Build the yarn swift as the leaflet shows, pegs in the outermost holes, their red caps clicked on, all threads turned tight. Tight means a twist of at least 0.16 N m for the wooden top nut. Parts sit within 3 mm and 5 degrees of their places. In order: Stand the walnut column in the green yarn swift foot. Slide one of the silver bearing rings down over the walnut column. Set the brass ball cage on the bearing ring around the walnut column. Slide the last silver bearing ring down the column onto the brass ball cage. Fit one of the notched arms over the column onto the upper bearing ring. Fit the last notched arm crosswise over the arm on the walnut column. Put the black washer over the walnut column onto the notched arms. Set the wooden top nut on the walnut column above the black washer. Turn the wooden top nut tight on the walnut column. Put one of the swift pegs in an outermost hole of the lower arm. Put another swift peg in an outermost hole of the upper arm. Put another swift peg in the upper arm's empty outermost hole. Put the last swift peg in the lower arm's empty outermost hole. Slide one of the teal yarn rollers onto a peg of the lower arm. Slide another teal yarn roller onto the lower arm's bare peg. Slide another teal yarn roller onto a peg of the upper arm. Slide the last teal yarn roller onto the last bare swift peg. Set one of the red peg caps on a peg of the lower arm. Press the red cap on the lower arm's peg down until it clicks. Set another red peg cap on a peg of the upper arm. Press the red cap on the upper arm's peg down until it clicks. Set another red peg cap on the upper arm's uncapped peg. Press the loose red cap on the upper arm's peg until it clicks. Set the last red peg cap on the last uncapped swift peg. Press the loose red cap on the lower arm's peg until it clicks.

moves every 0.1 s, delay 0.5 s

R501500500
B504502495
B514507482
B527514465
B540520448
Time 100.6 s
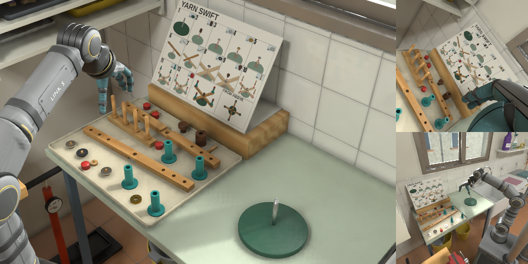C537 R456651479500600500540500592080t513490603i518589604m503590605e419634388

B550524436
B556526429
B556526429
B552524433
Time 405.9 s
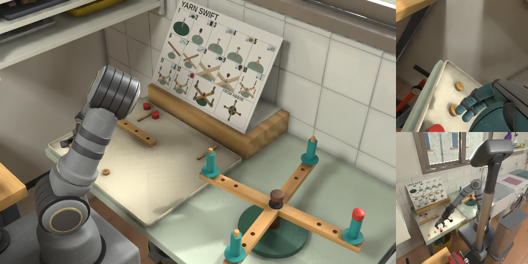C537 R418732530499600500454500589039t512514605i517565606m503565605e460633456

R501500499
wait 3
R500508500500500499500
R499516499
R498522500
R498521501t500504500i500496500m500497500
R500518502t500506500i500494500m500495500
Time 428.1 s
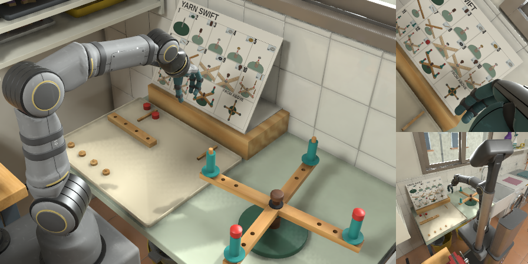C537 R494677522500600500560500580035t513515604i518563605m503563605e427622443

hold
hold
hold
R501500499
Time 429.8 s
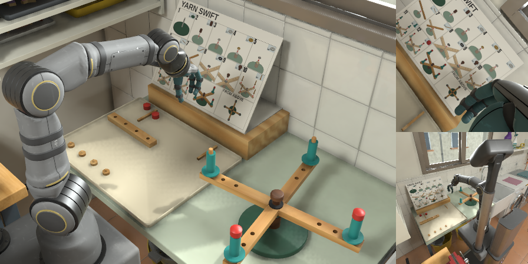C537 R494676522501600500557499582035t513515604i518563605m503563605e427622443

R498491513503477483500e494500500
R499489513503476480500e493501500
R500488514503476477500e493501499
R501485514503476474500e493501498
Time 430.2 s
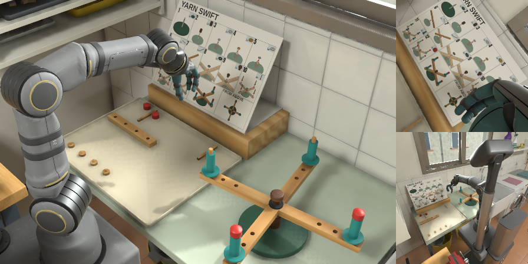C537 R493675524509600502544494590035t513515604i518563605m503563605e425622443

R503483514503477471500e492500498
R505480513502477468500e492500498
R507479511502479465500e492501497
R509477509501481463500e491501497
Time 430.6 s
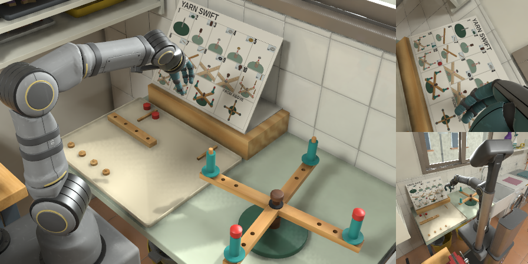C537 R493673529525596509520486597035t513515604i518563605m503563605e423622443

R511475507500483461500e491501496
R512473504498486460500e491501496
R514473501497489458500e491501496
R514473498495491458500e491501495
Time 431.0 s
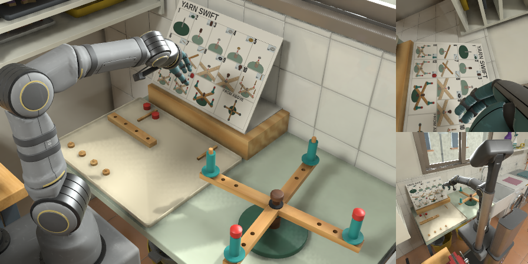C537 R494667533549584521490481598035t513515604i518563605m503563605e421623442

R515473495493494458500e491501495
R515472492492499460500e492501494
R516471489493505464500e493501492
R519474483498513478500e498500490
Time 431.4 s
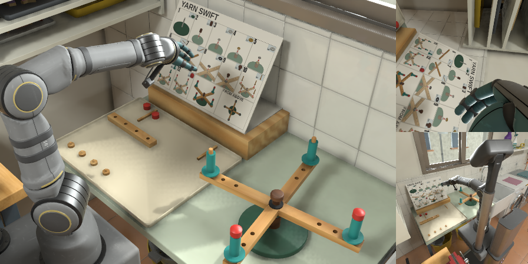C537 R497659536574559533466490594035t513515604i518563605m503563605e418623441

R527483476510524502500e506499489
R531497470521531525500e514497490
R531514469528535541500
R523530472528535549500
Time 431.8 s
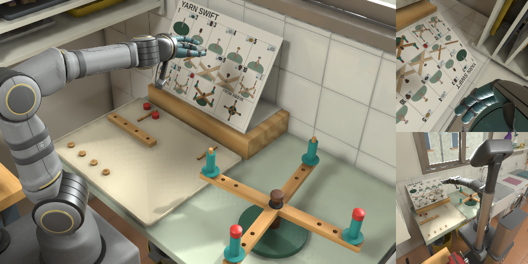C537 R502649535590524535461512591035t513515604i518563605m503563605e416623439

R511541478524532552500
R499547485520529552500
R488548491517525551500
R480546496514521548500
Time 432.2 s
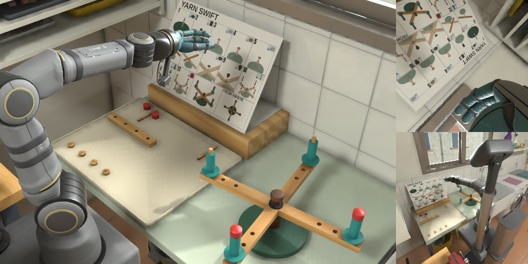C537 R510644527596523515484502599035t513515604i518563605m503563605e419622436

R475540501511517545500
R472534504509513541500
R471528506507511536500
R472522507505508531500
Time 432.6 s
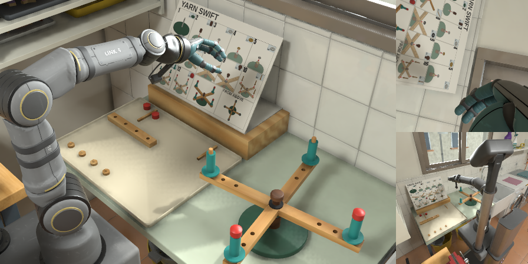C537 R513657519573568497524479595035t513515604i518563605m503563605e425622436

R475517506504506526500
R480512506503504520500
R486507504502503514500
R491504503501502509500
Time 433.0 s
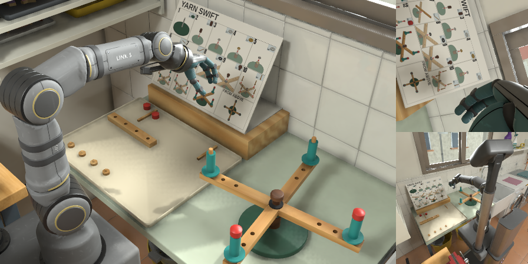C537 R504671519533594496550486586035t513515604i518563605m503563605e429622437

hold
hold
hold
hold
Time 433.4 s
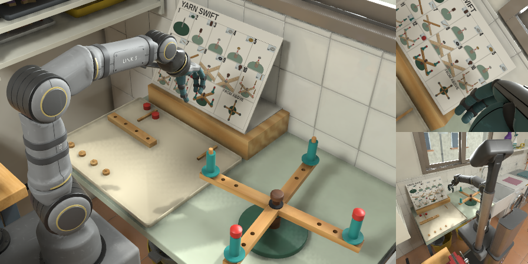C537 R496676521506600499558497582035t513515604i518563605m503563605e431622438

R497502511t500502500i500499500m500499500
R492505523500501500500t500507500i500493500m500493500
R485514540t500512500i500489500m500488500
R481523551501502500500t500511500i500489500m500488500
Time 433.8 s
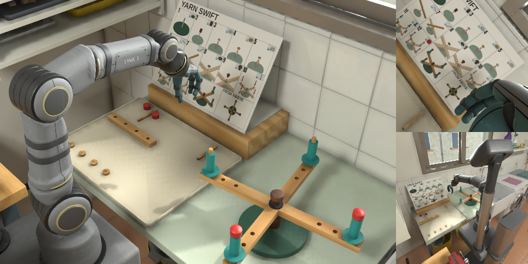C537 R494677522500600500559500581035t513515604i518563605m503563605e432622439

R478532558501502500500t500501500i500499500m501500500
R476537561501503500500t500505498i499497499m500499499
R476539562501503500500t500502500i500497500m500498500
R476541562501503500500t500502500i500498500m500497500
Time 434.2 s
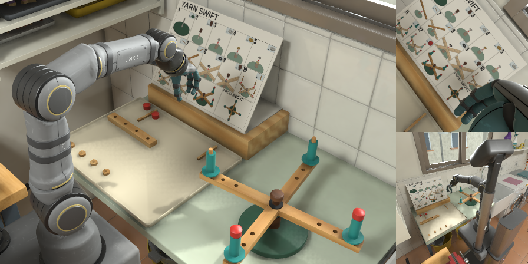C537 R492678527500600499560501580024t513521604i518558605m503557605e434622441

R476542561501503500500t500505499i500496499m500497499
R476544560501503500500t500500501i500499500m500499500
R477545559t500501500
R477546559500503499500t500503499i500498500m500499500
